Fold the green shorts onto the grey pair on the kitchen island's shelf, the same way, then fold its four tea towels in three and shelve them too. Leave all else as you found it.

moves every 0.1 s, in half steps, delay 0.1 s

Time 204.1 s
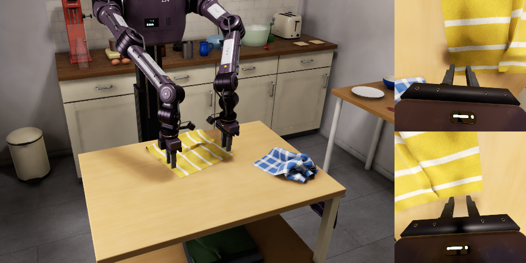C528 R478687537502600501546500411015e433580584 L531687566498600499453500588026e544573626

R481486548503492493500 L443492545496494505500
R481492553505492493495 L442494547497494507483
R484496552505494493500 L445496546497494507500
R487496551503494493497 L446496544497494507500
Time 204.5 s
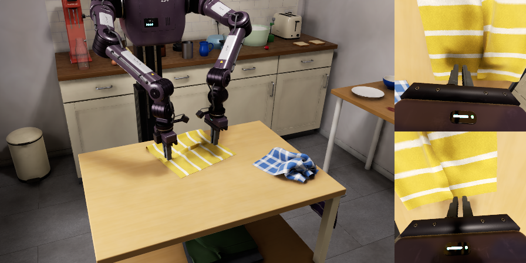C528 R475685546507600504550500414010e415578577 L520686575494600496449500586009e552571631

R486496548503494493500 L446496544497494507500
R484498546505494493495 L446498544498494506491
R483510543504494495500 L449510541498496506500
R485524539502496494500 L457522534496496505500e497518503
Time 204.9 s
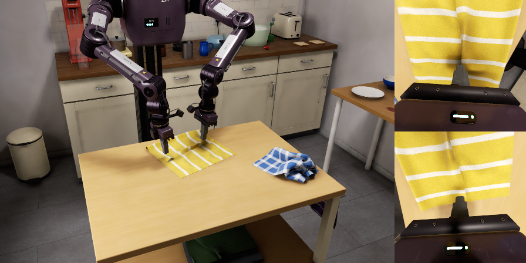C528 R471686555511599506554499416000e405578576 L508686584490599493446500584000e555574635

R491530525502498496500 L476530520
R496530509 L492530508
R501518503 L499518502
hold
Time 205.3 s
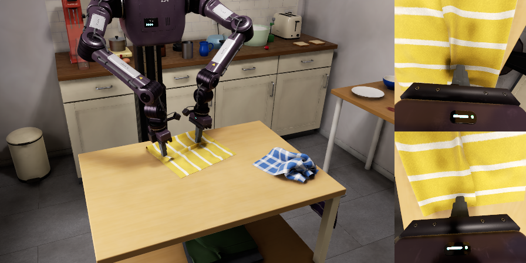C528 R471692558513599507555499416000e404581577 L505692586489599492445500583000e554577635

L499498502
hold
hold
hold
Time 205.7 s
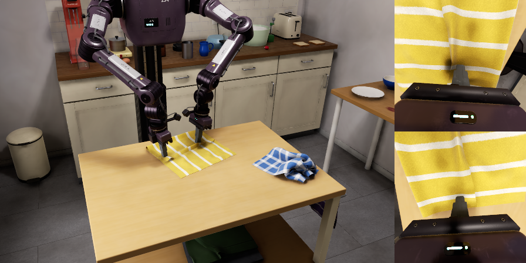C528 R470692558513599507555499416000e404581577 L505692586489599492445500583000e554577635

L502498501
L503498499
hold
hold
hold
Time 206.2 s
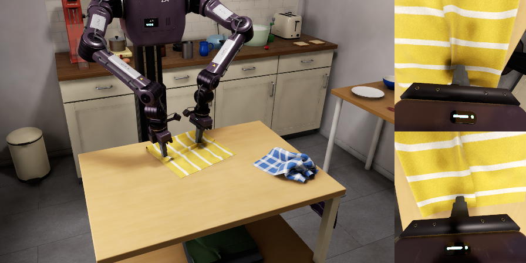C528 R470692558513599507555499416000e404581577 L506692586489599492445500583000e554577635

L499500502
R499502502
hold
R498502504 L499500502
R499502502
R497504501 L498500504
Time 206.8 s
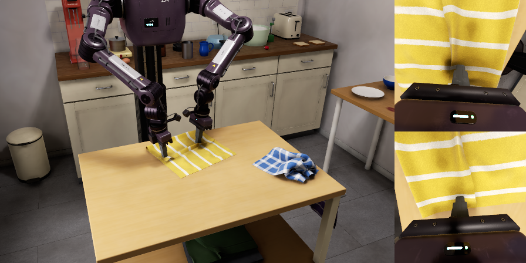C528 R470693558513599507555499416000e405582578 L505693586489599492445500583000e553577635

R496502505 L498500504500502500500
R493502510500502500500 L498502506
R491502516500504500500 L497500507500504500500
R488502523499506502500 L494498513500506500500
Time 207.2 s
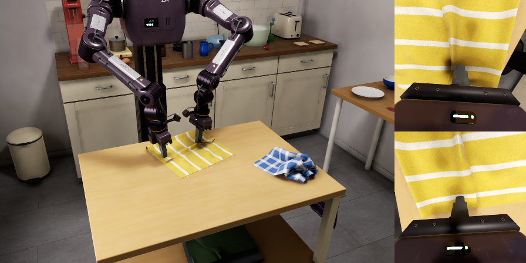C528 R470693559513599507554499416000e403582578 L505693586488599492446500584000e553578635

R484502528501508503500 L494500513500508500500
R483502530502508501500 L494500513500508500500
R484502528500508500500 L492500514500508500500
R484504528500508500500 L492500514500508500500
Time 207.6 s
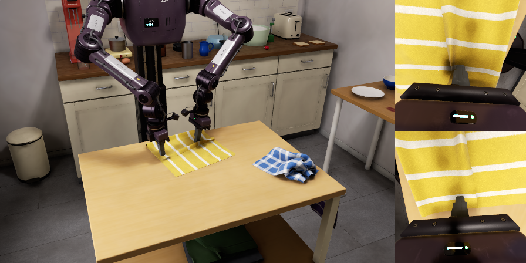C528 R467693564513599506549499413000e398583578 L504693589488599493451500587000e554577635

R484504528502506501500 L494502513500508500500
R483502530502506501500 L494502513500508500500
R484502528502508501500 L494502515500508500500
R484504528500508500500 L494502515502508501500
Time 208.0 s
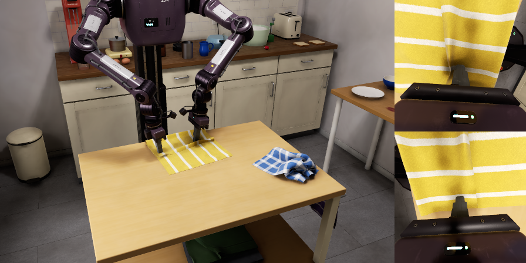C528 R463693570513599506543500410000e393583579 L502694591488599494457500590000e554577635

R484504528500508500500 L494502515502508501500
R483502530502508501500 L492500514500508500500
R486504527502506501500 L493500512500506500500
R489504519499506502500 L495502511500504500500
